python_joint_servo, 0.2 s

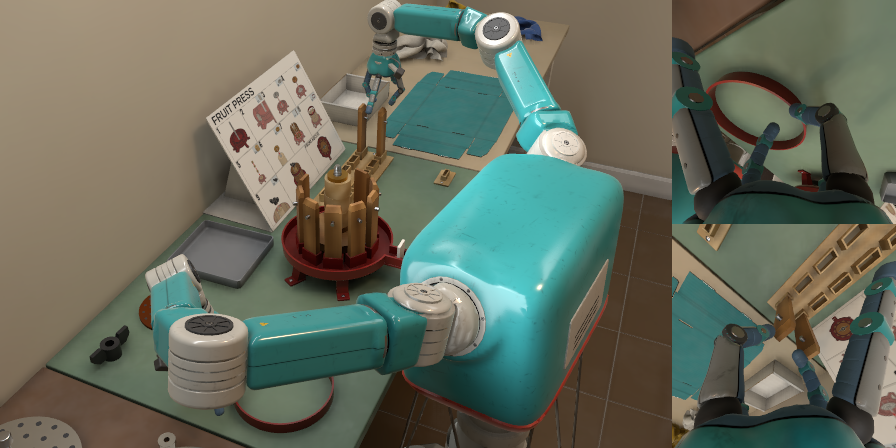R joints 116 67 -120 57 125 -86 -7, 563 -469 967, -1 0 -100, 98 18 -1, 32, tips 0 -22 123, 96 0 108, 0 23 123, -94 0 110. L joints 95 87 -99 112 -61 77 68, 369 352 833, -29 -18 -94, 79 52 -34, 20, tips 0 17 123, 96 0 108, 0 -16 123, -93 0 111. Torso joints 316. Base. Camera -257 950 1760, 45 -67 -59, -83 -56 0
right.servo_j([2.031, 1.174, -2.091, 0.998, 2.189, -1.501, -0.121])
right.gripper.move(0.032)
right.move_thumb(0.000, -0.022, 0.123)
right.move_index(0.096, 0.000, 0.108)
right.move_middle(0.000, 0.023, 0.123)
right.move_ring(-0.094, 0.000, 0.110)
left.servo_j([1.655, 1.518, -1.733, 1.946, -1.062, 1.340, 1.185])
left.gripper.move(0.020)
left.move_thumb(0.000, 0.017, 0.123)
left.move_index(0.096, 0.000, 0.108)
left.move_middle(0.000, -0.016, 0.123)
left.move_ring(-0.093, 0.000, 0.111)
torso.move(0.316)
base.move(0.000, 0.000, 0.000)

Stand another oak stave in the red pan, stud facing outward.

right.servo_j([2.017, 1.180, -2.088, 1.016, 2.184, -1.480, -0.115])
right.gripper.move(0.023)
right.move_thumb(0.000, -0.018, 0.124)
right.move_index(0.096, 0.000, 0.109)
right.move_middle(0.000, 0.018, 0.123)
right.move_ring(-0.096, 0.000, 0.109)
left.servo_j([1.655, 1.518, -1.733, 1.946, -1.062, 1.340, 1.184])
left.move_index(0.097, 0.000, 0.108)
left.move_middle(0.000, -0.017, 0.123)
left.move_ring(-0.097, 0.000, 0.108)
